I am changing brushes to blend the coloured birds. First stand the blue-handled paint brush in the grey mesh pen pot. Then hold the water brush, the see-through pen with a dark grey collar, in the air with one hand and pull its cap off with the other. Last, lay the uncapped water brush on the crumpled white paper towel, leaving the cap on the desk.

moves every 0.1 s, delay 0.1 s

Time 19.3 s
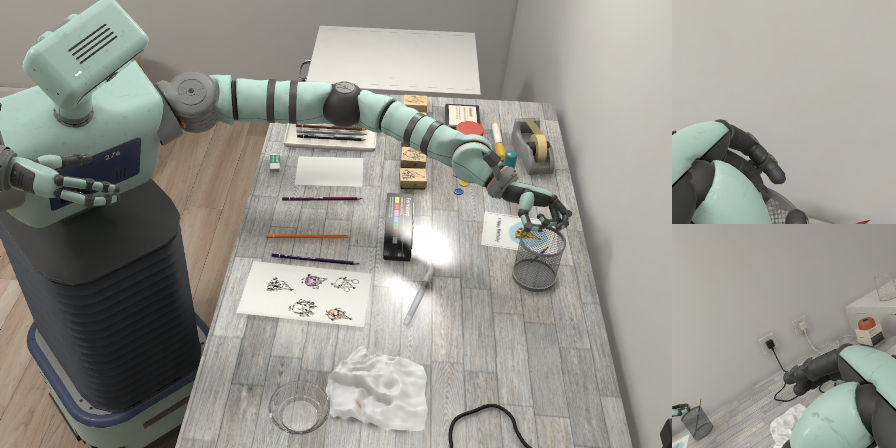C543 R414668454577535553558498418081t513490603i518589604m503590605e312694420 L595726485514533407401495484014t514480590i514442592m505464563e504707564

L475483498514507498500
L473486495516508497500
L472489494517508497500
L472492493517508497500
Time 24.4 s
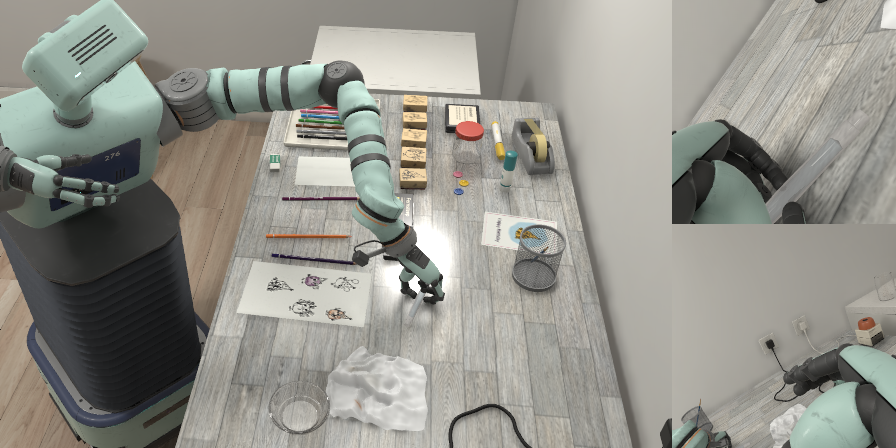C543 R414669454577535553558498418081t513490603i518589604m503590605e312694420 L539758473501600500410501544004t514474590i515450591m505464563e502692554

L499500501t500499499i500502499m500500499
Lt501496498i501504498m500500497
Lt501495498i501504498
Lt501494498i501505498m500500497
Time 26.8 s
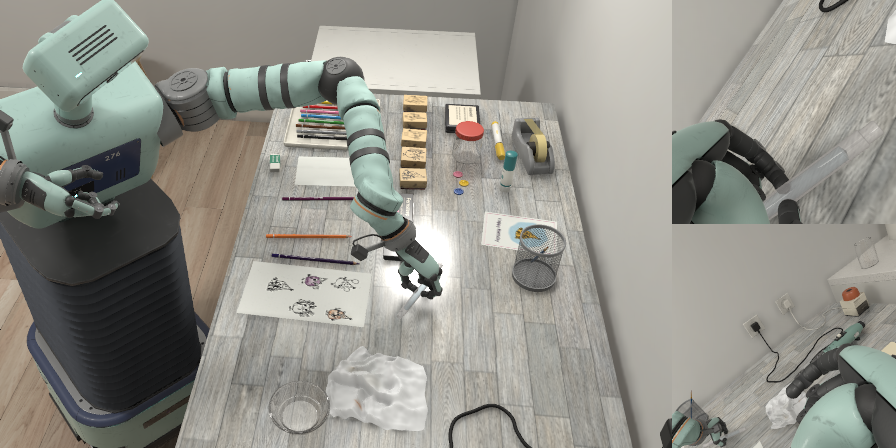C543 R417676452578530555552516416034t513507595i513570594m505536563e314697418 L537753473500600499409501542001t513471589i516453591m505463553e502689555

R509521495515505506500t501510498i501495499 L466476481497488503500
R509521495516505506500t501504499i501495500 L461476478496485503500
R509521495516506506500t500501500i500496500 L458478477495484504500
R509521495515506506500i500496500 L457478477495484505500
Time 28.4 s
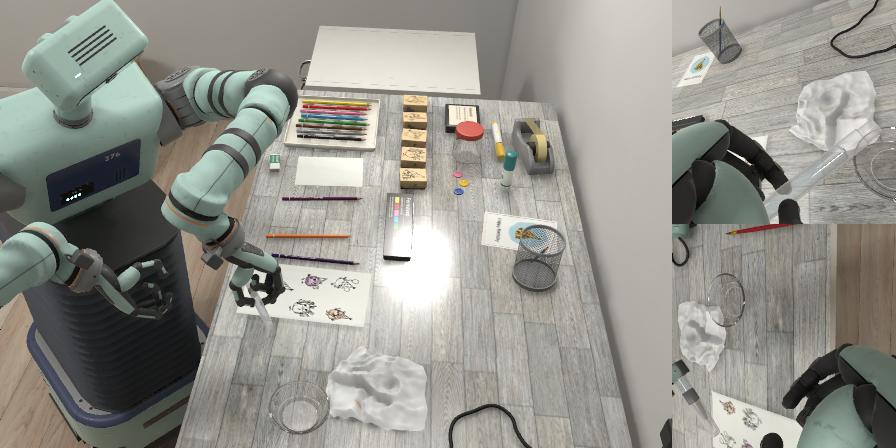C543 R436713441589508545510593464013t514521590i514558591m505536563e331719416 L467717433492594466412477458001t513471589i516452591m505463553e470670509

R520501495504501501500 L485491492497494501500
R517498497501501501500 L493495497
R511497499 L498497501t506478486
R505497500
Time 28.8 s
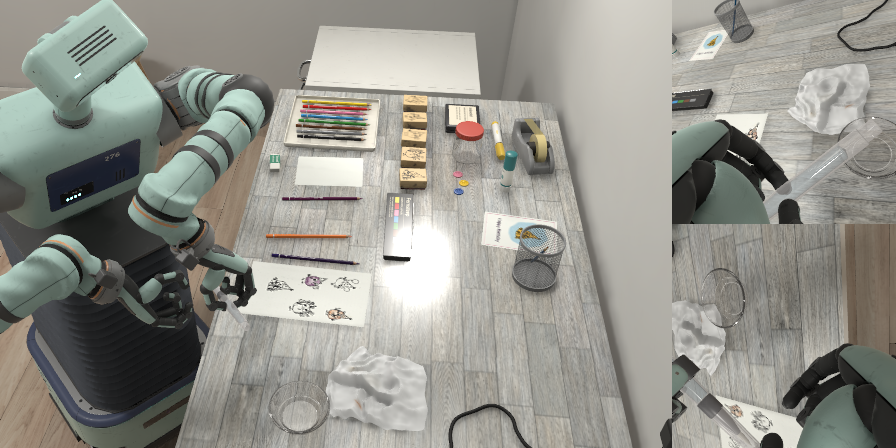C543 R444715439590506544507595471013t514521590i514558591m505536563e338720416 L459713428493592462418473450001t513471589i516452591m505463553e462669504

hold
hold
hold
hold
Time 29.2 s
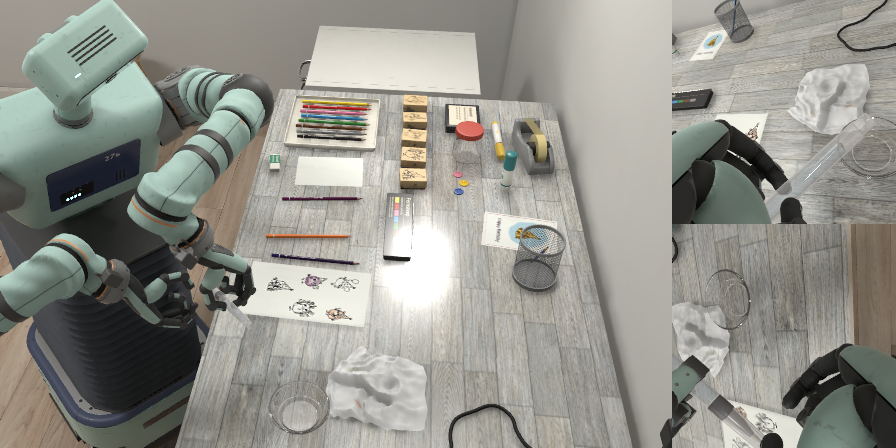C543 R445715438590507543507595471013t514521590i514558591m505536563e339720416 L459713428493592462418473450001t515471590i515452591m505463553e462669504

hold
R500497503 L501499502
L501499503
hold
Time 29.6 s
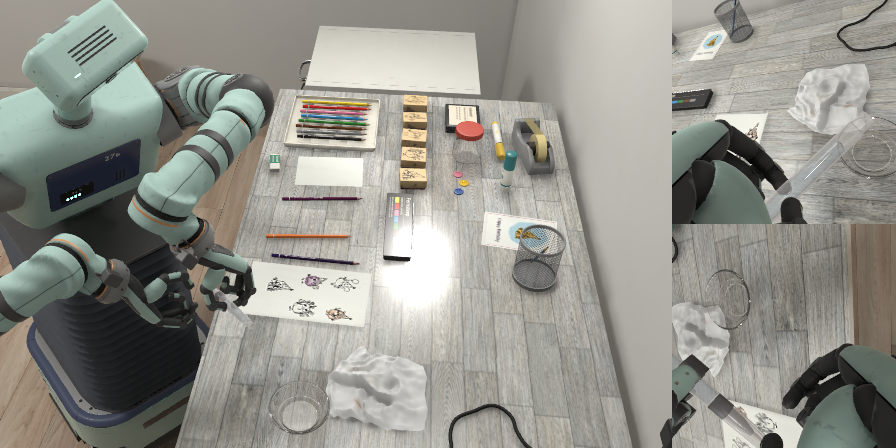C543 R445715439590507543507595471013t514521590i514558591m505536563e339720416 L459713428493592462418473450001t515471590i515452591m505463553e463669504

hold
hold
R504498502501500501500
R508498503502500501500
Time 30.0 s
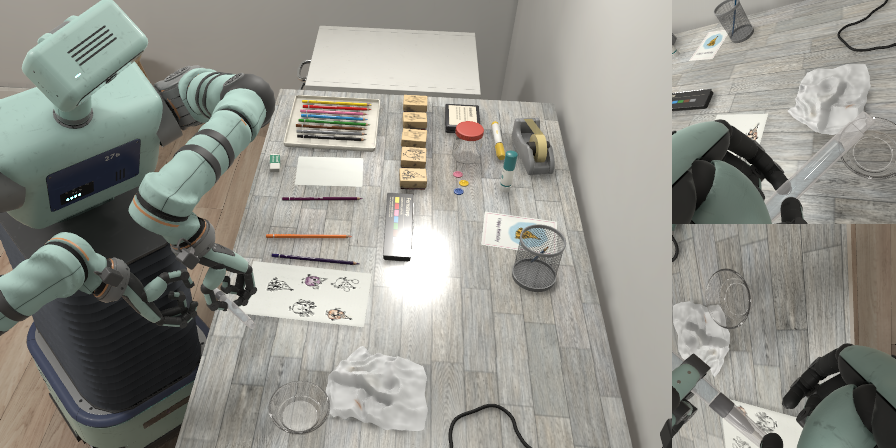C543 R446715439590507543507596471013t514521590i514558591m505536563e340720415 L459713428493592462418473450001t515471590i515452591m505463553e463669505

R512498505502501501500
R514498506502501501500
R513499507
R509499506
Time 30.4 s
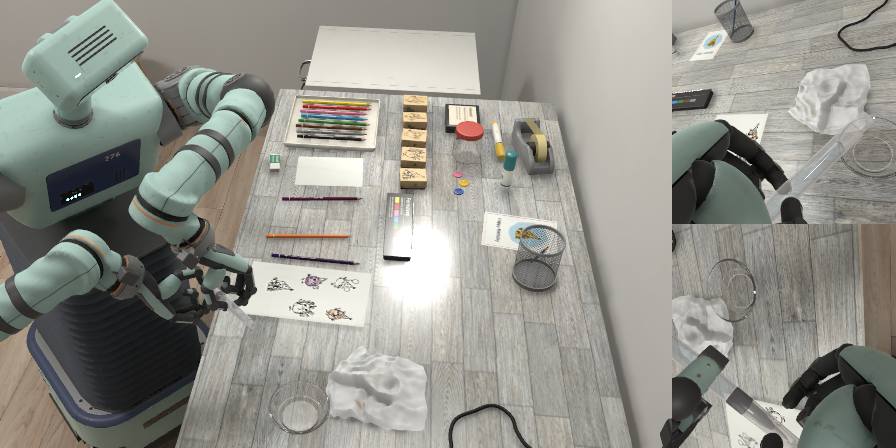C543 R452715441590507543505596474013t514521590i514558591m505536563e346719416 L459713428493592462418473450001t515471590i515452591m505463553e463669505

R504499504
R501498502
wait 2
Rt500503500i500498500
Rt500505500i500495500
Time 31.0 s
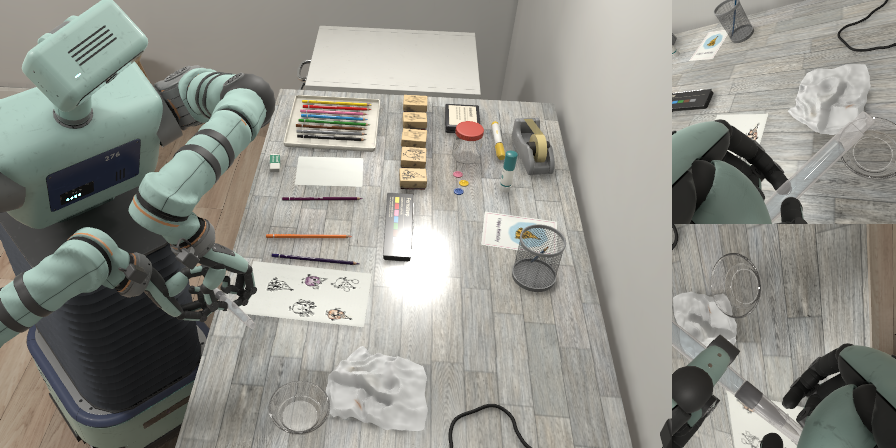C543 R453715441590507543505596474013t514521590i514558591m505536563e347719416 L459713428493592462418473450001t515471590i515452591m505463553e463669505

hold
Rt501503500i501495500
Ri501495500
Rt500501500i500495500
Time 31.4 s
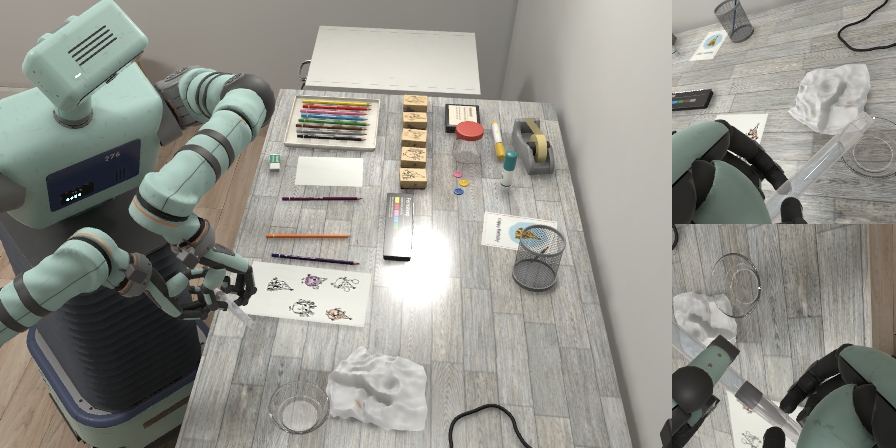C543 R453715441590507543505596474006t514526591i515552591m505536563e347719416 L459713428493592462418473450001t515471590i515452591m505463553e463669505

Rt500502500i500495500
Rt500503500i501495500
Ri500499500
Rt501507496i502492495m500500498
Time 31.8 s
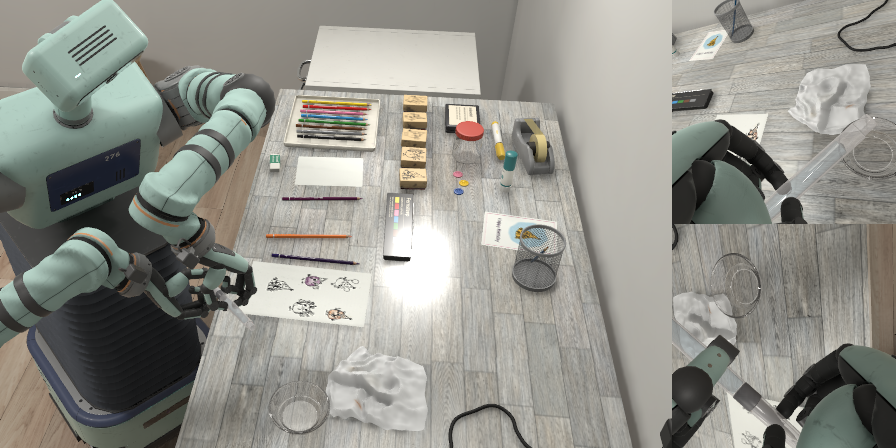C543 R453715441590507543505596474002t515527591i516548592m505536563e347719416 L459713428493592462418473450001t515471590i515452591m505463553e463669505

Rt502516490i503485489m500500497
Rt503522484i505480483
Rt503521485i504480484m500500497
Rt503523485i504479484m500500497
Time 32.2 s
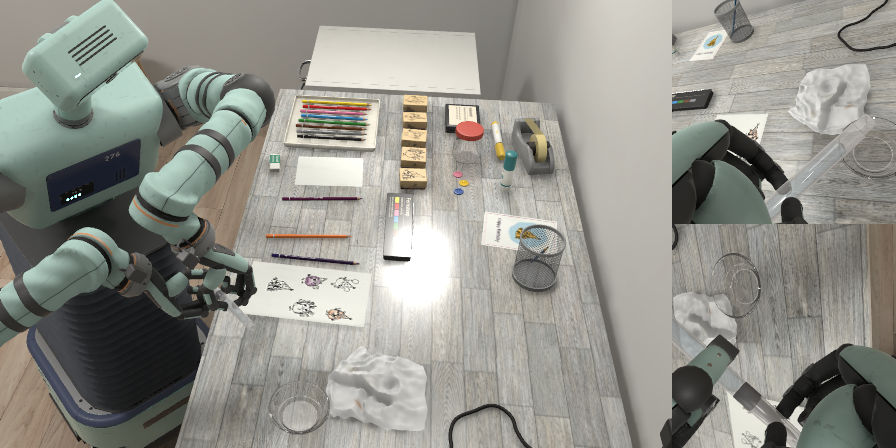C543 R453715441590507543505596474000t515529590i516547591m505536560e347719416 L459713428493592462418473450001t515471590i515452591m505463553e463669505

Rt503523484i505479484 L500498501
R499499502m500500497
L500498501
R499499503 L501498500
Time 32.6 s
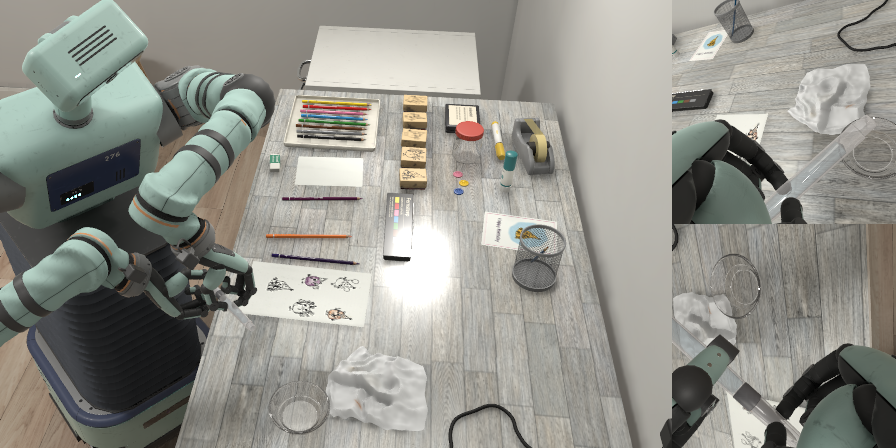C543 R453715441590507543505596474000t515529591i516547592m505537556e347719416 L459713428493592462418473450001t515471590i515452591m505463553e463669505

R499499504i505479482m500500498
R498500505 L502498500
R497500505 L502497499
R497500506t503523483i505479483m500501498 L502497499
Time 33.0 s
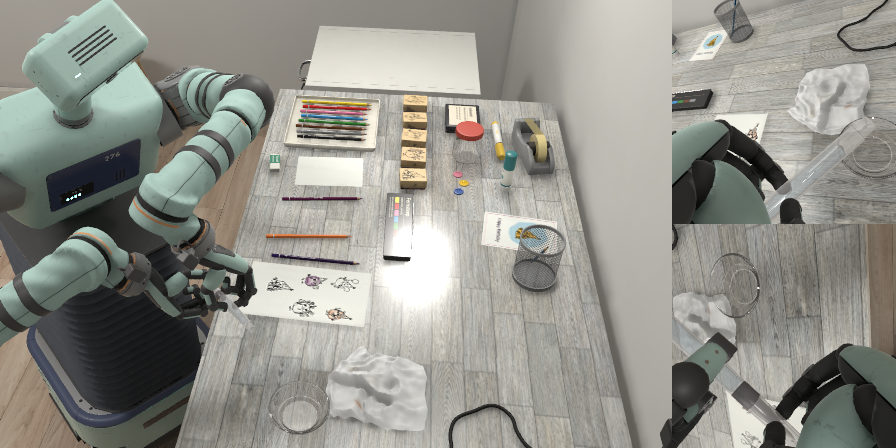C543 R453715442590507543505596474000t516529591i516546592m505537554e347719416 L459713428493592462418473450001t514471590i515452591m505463553e463669504

R497500506 L502497499
R497500506 L502498499
R496500507 L503498498
R495500508 L503497497
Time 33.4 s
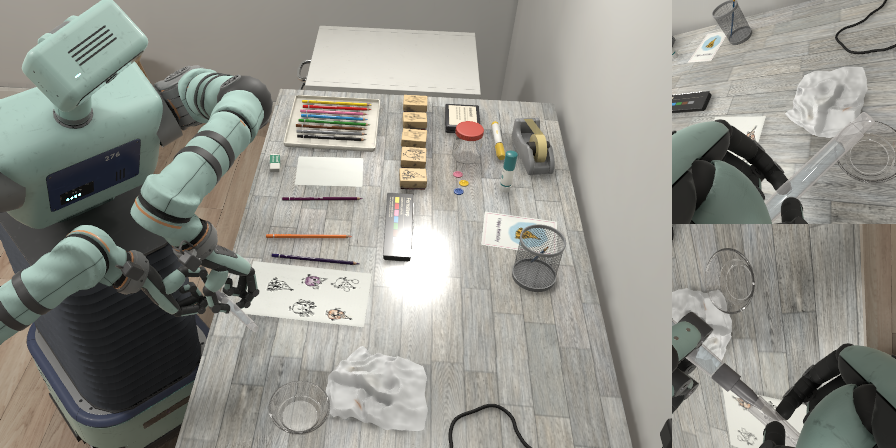C543 R451715444590507543505596474000t515529591i516546592m505538553e346720416 L460712427493592462418473450001t515471590i515452591m505463553e462669504

R494500508 L504497496
R494501509 L504497496
R495501509 L503497497
R496500508 L503497498
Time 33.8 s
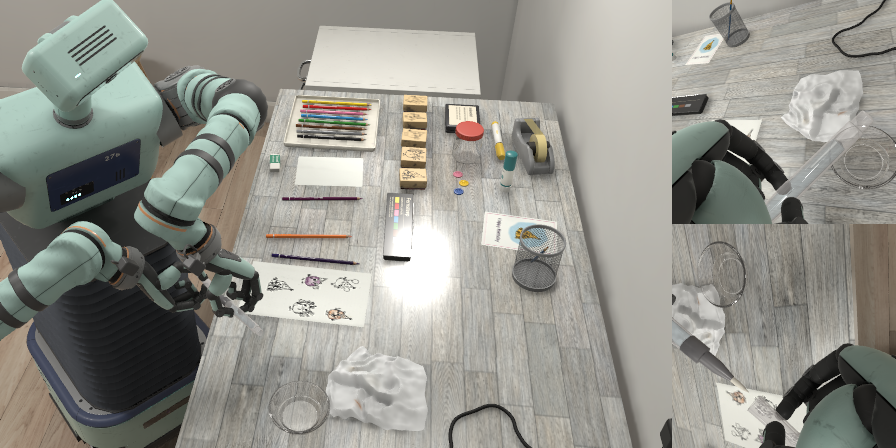C543 R449716447590507543505596474000t515529591i516546592m505538553e345721416 L462712424493592462418473450001t515471590i515452591m505463553e460670502

R497500506 L502497499
hold
hold
hold
R501499500498499501500 L505502502501502500500
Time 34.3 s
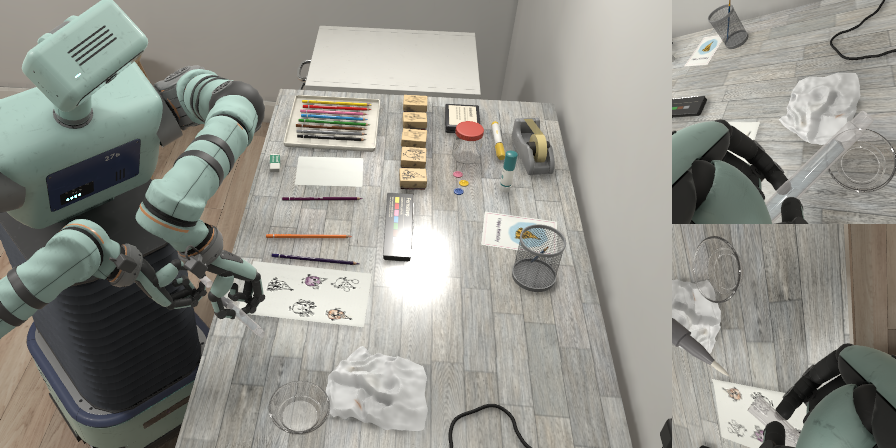C543 R448717449590507543505596474000t515529591i516546592m505538553e344721416 L463711423493592462418473450001t515471590i515452591m505463553e459671501

R502501499495497502500 L512506502502505499500
R504504498492495504500 L522512502503508497500
R506505497490494505500 L530517503504512496500
R507506496488492506500 L535522503505515496500
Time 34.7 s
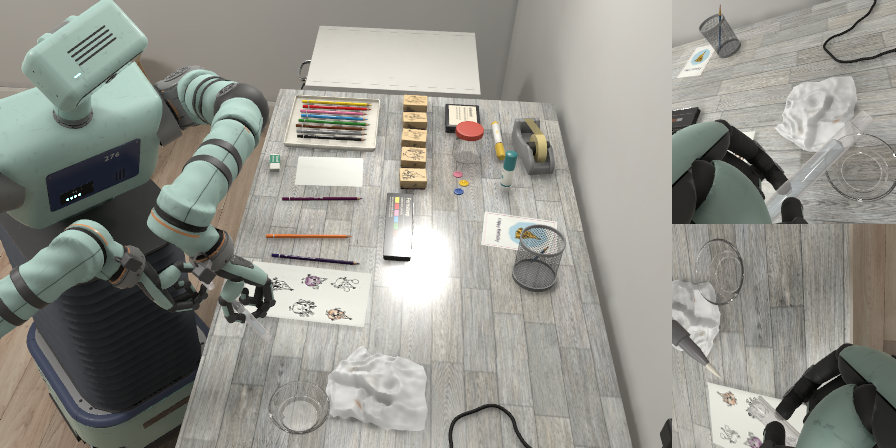C543 R449718448588513546503595468000t515529591i516546592m505538553e345719416 L468715423492594465414476455001t515471590i515452591m505463553e461672502

R507507495486491507500 L538523502505516496500
R507508495486492507500 L539523502506516495500
R507508495486492507500 L539523502506516495500
R507508496486491507500 L539524502505516495500
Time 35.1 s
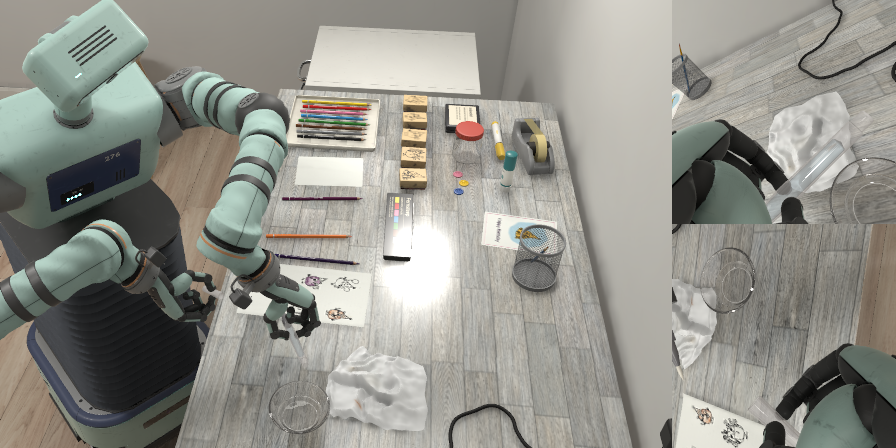C543 R452723445579531552499587450000t515529591i516546592m505538553e350712416 L484726423491597476404485475001t515471590i515452591m505463553e469678504

R507508496486491506500 L539524503505516495500
R507507495485492506500 L539524503506516495500
R507507495485492507500 L538524502506516495500
R508508496486491507500 L535524502505515495500
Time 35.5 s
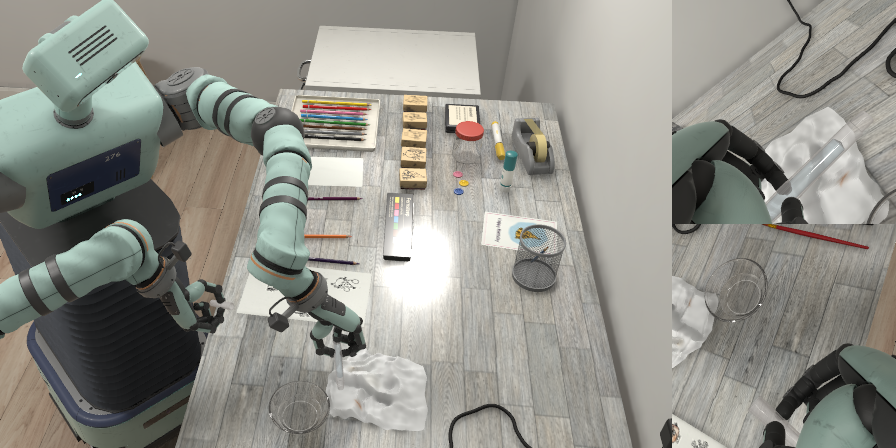C543 R454728443568550554499574433000t515529591i516546592m505538553e355705416 L502737424494599487400493499001t515471590i515452591m505463553e475687505

R507508496486491507500 L530525502504513495500
R507508496486492507500 L522525502502509496500
R507508496486492506500 L513523502501506498500
R507508496486492506500 L506519502
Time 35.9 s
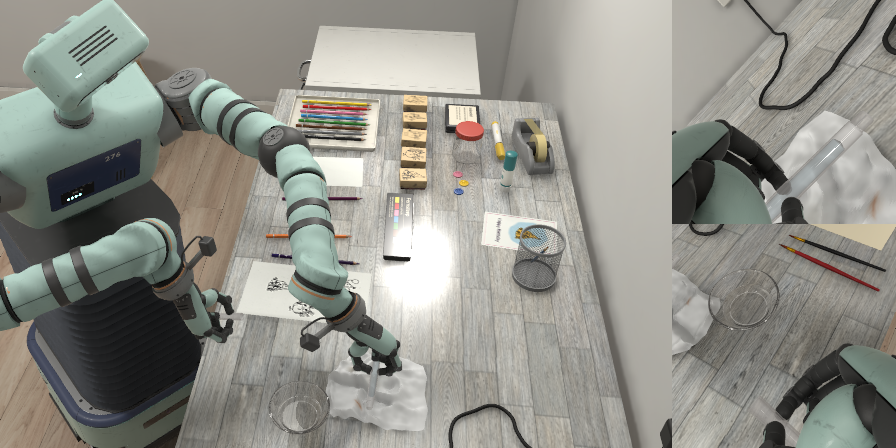C543 R458733440554568550502558419000t515529591i516546592m505538553e362699419 L516749424498600495402499518001t515471590i515452591m505463553e477696505

R507508496486491507500 L500515502500501499500
R507508496486491507500 L499510502
R507508497486492506500 L499504502t503477485i505522484
R507508497486492506500 L498501502
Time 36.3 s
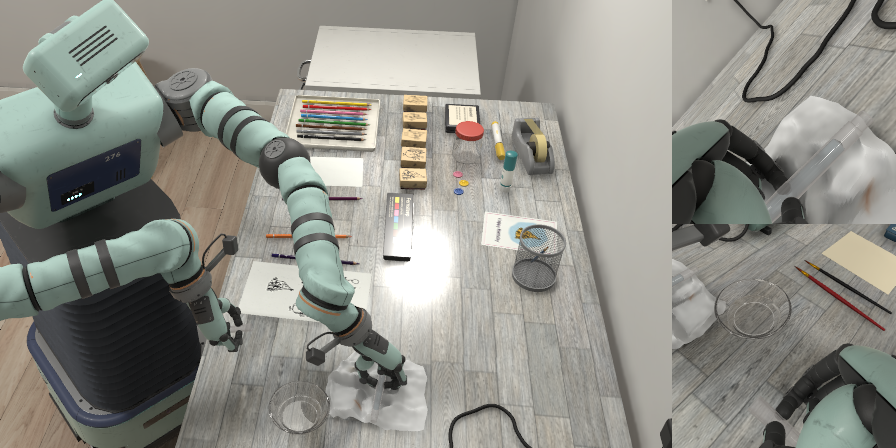C543 R461737438540582540508541409000t515529591i516546592m505538553e369695422 L518756424499600495402500521001t515471590i515452591m505463553e477701504

R507508496485491506500
R507508497485491506500
R507509497486492507500e516502510
R507509496486492507500e516503510
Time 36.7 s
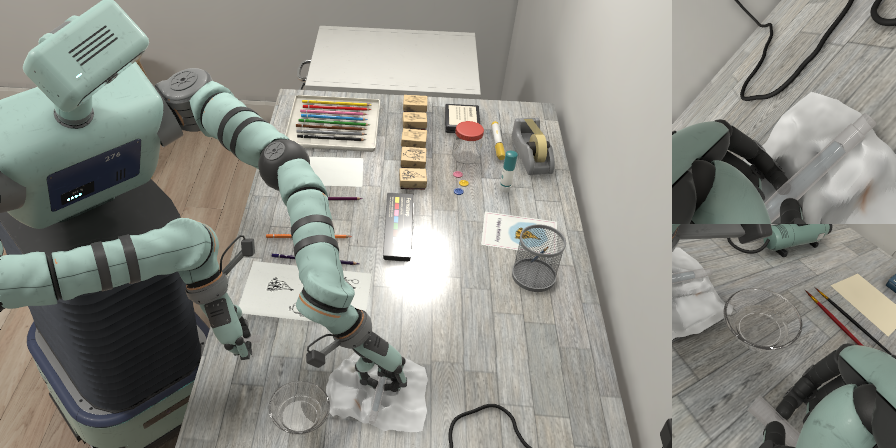C543 R464742435527593526518521404000t515529591i516546592m505538553e375691426 L518757424499600495402500521001t514471590i516453592m505463553e476701504

R506510497487492506500e515501510
R506512498488492505500
R504515498490494504500
R502518499494497502500
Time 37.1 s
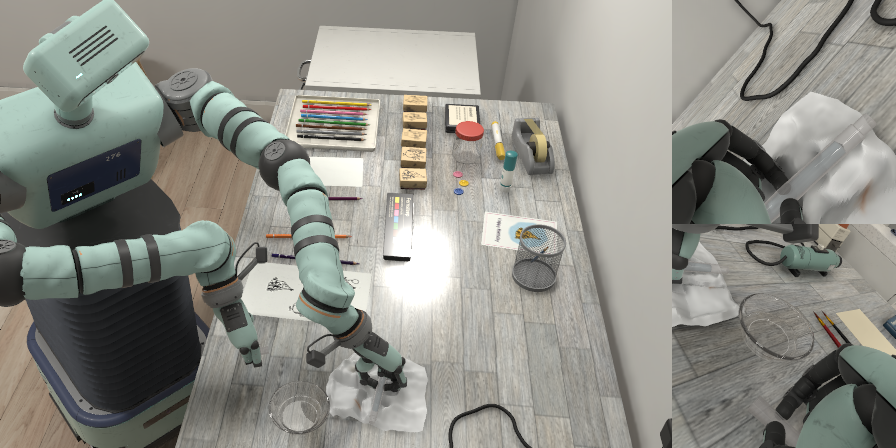C543 R467749433514599508530503405000t515529591i516546592m505538553e383692431 L518757424499600495402500521001t514471590i516453592m505463553e476701504

R501518500497498501500
R499515500
R499511501
R499506501
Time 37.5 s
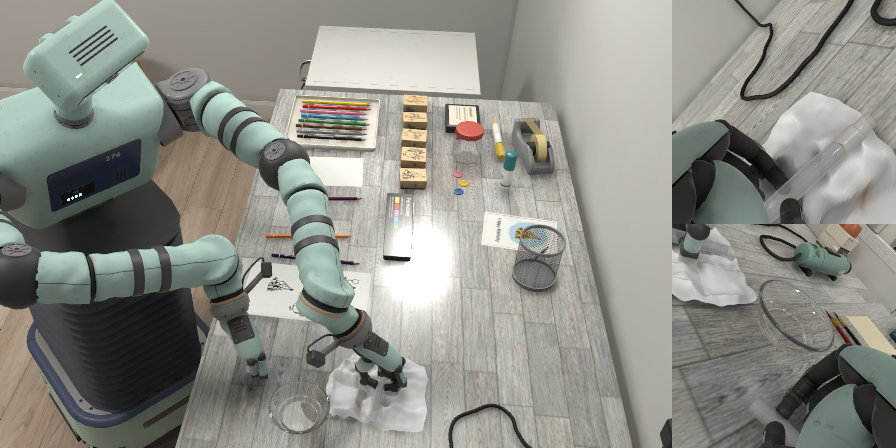C543 R467756432512599504532500405000t515529591i516546592m505538553e384695431 L518757424499600495402500521001t514471590i516453592m505463553e476701504

R499502500t502523482i505479484
hold
hold
hold
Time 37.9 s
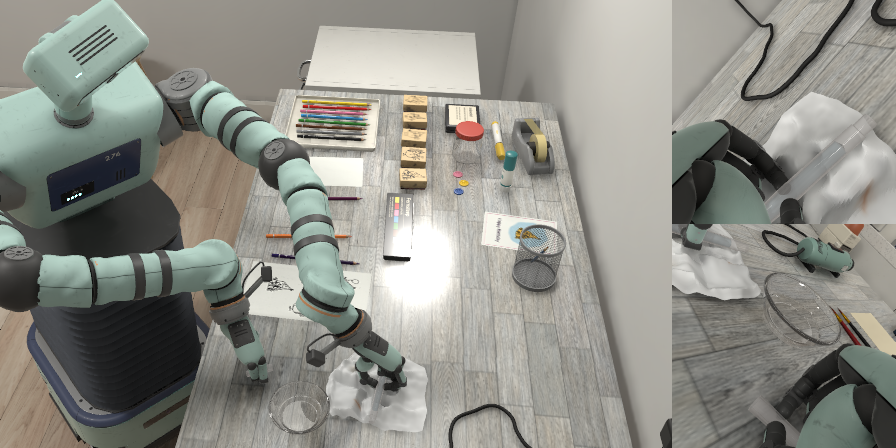C543 R467758432512599504532500405000t515530591i516547592m505538553e384696431 L518757424499600495402500521001t514471590i516453592m505463553e476701504

hold
L497498502
Rt503522483i505478482
hold
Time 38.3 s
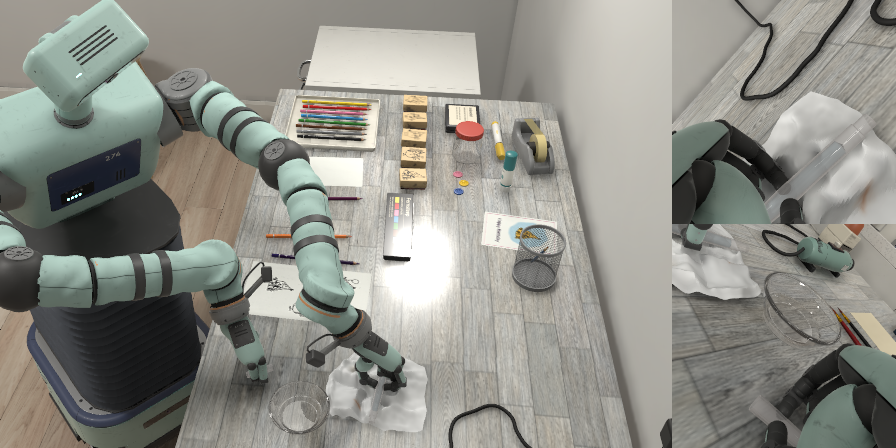C543 R467758432512599504532500405000t515530590i515547592m505538553e384696431 L517757424499600495402500521001t514471590i516453592m505463553e476701504

L498497502
R499500501
hold
hold
R499499500
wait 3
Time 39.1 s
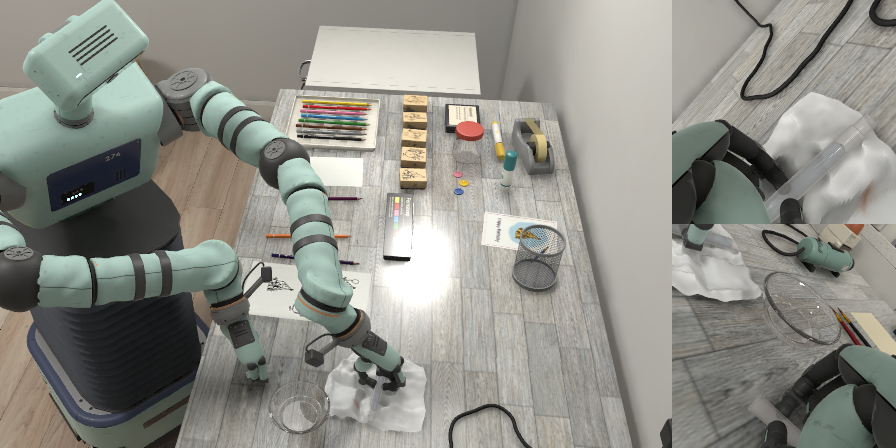C543 R467758432512599504532500405000t515530590i516547592m505538553e384696431 L517757424499600495402500521001t514471590i516453592m505463553e477701504

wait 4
Rt502517489i504482487 Li505522483
Rt500506497i501493497 Lt503483491i504515489m500500502
Rt500499500i500501500 Lt501497498i500500497m500501506
Rt500499500 Lt500508501i499489500m500500507
Rt500498500i500502500 L498499502t500511502i499488500m500499506
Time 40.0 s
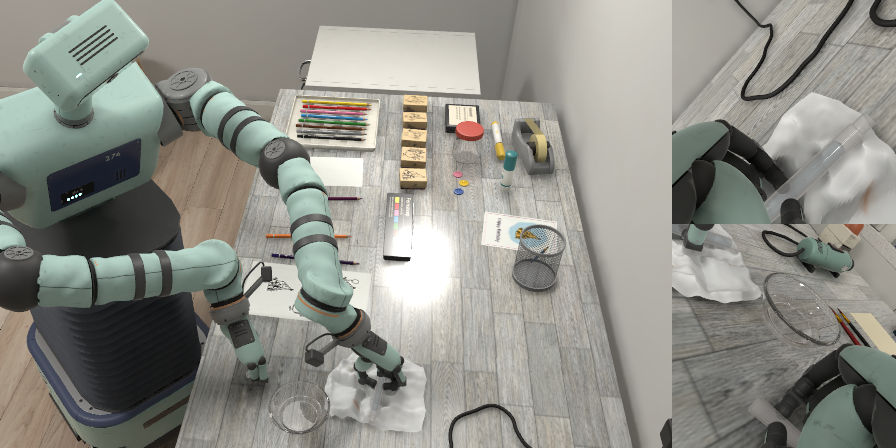C543 R467758432512599504532500405001t515529590i516548593m505538553e384696431 L517757424499600495402500521002t514472590i515450591m505463556e477701504

Rt500497500i500502500 Lt499512502i498489501m500500505
Rt500494500i499507500m500500501 Lt499505500i499495500
R499498501t499489501i498512499m500499505 Lt500501499i500499500
Rt499492501i499509499 Lt500499499i500501500
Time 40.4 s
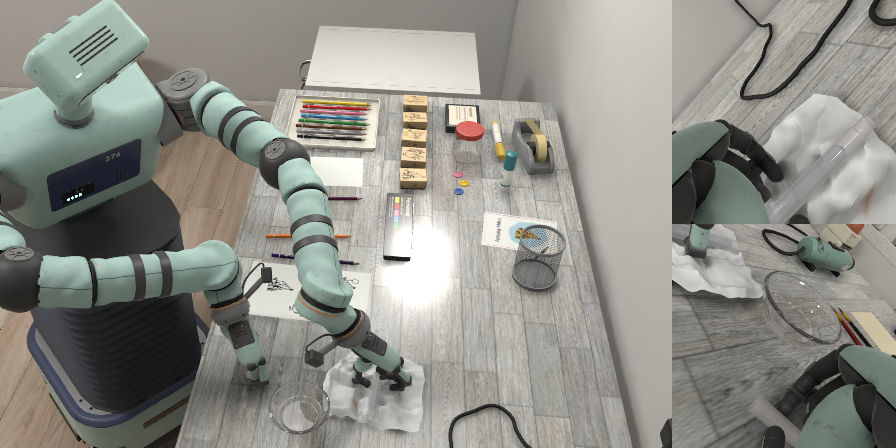C543 R467758432512599504532500405008t515524590i515553592m505537553e384696431 L517757424499600495402500521018t514482591i514439591m505463562e477701504

Rt499497500i499504499m500500505
Rm500500505
R499496500m500500504 L499495502
R499492501t500501500m500500503 L499491503
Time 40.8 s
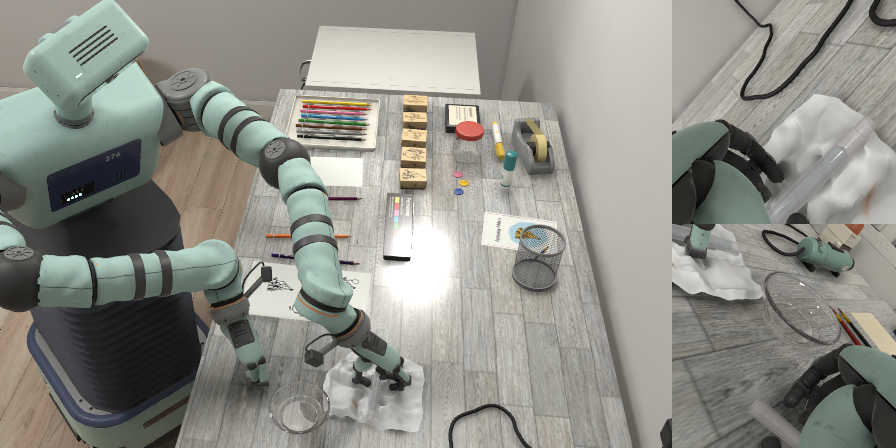C543 R467758432512599504532500405016t514519591i514559591m505537560e384696431 L517757424499600495402500521017t514481591i514440591m505463563e477701504

R497485501 L498484505
R493479501 L497477507
R486472502 L495472513
R479468502 L493468521
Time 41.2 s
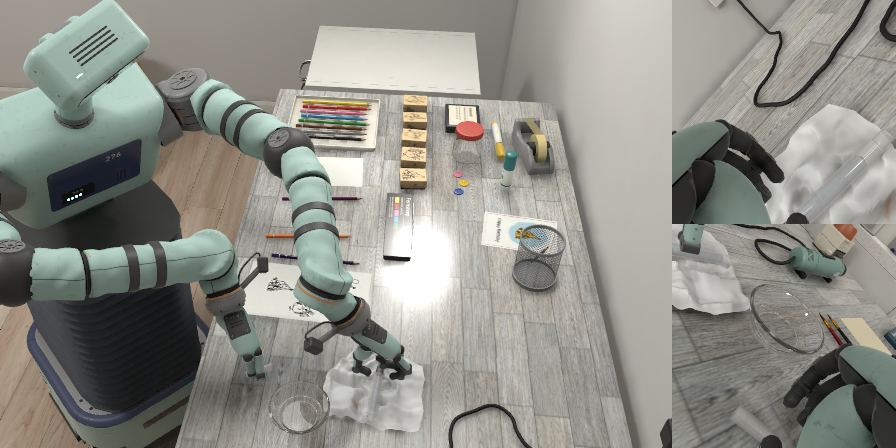C543 R465751432512599504532500405015t514520591i514559591m505537562e383692431 L517750426499600495402500521017t514481591i514440591m505463563e478697506

R472465502 L492465529
R467465502 L492464534
R467467502 L492466533
R470470501 L492469529
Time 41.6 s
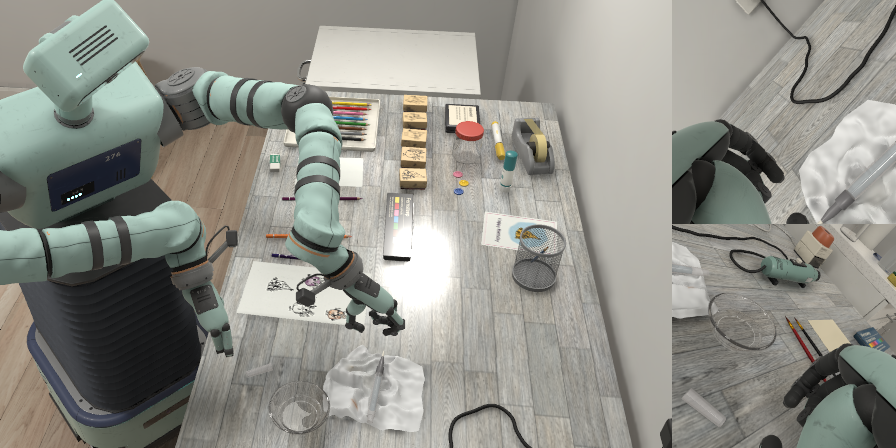C543 R453737433513599504532499405015t514520591i514559591m505537562e372682427 L514735438500600494402501521017t514481591i514440591m505463563e487683519

R478477501 L494477521
R486485501 L496485514
R493492500 L498492507
hold
